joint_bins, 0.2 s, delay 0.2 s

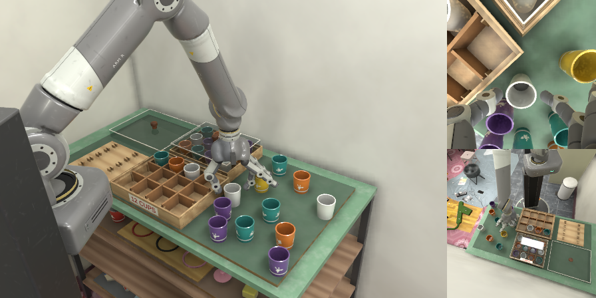R joints 47 43 12 111 -26 31 40, 460 -308 78, 1 -1 -100, 34 -94 1, 64, tips 0 -45 176, 30 119 162, 0 43 178, -30 125 157. Torso joints 847. Base. Camera -530 -535 835, 83 21 -52, 22 -98 -5

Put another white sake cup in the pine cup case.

128 128 128 128 128 128 128 58 128 129 127 128 130 126 128 126 127 128 128 128 128 128 128 128
